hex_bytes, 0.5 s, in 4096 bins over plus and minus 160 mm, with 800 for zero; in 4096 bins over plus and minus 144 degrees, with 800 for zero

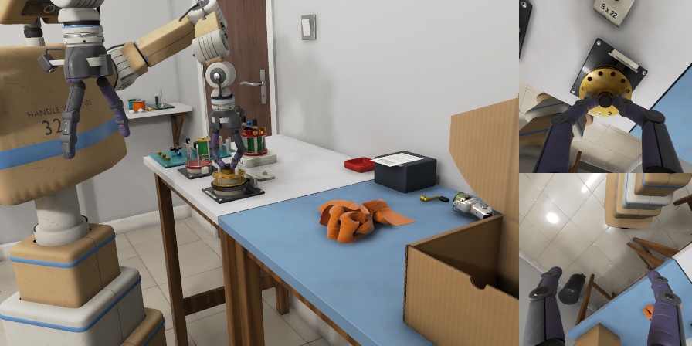R -272 153 750, 0 100 0, 30 0 95, 126, tips 0 -74 146, 0 74 147. L -103 333 1204, 0 100 0, 88 0 -48, 15, tips 0 16 145, 0 -16 146. Base. Camera 1236, -2 29 96, 100 5 0

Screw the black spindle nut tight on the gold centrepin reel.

80080080080080080000080080080080080080080080080080480086DFF38007957B380088676E800800800
